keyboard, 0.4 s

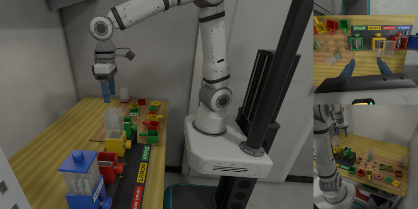R -168 232 554, 1 100 0, 0 0 -100, 66. Base. Camera 549, 1 43 90, 100 -2 0

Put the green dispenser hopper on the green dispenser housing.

> a25 f47 w76 q5
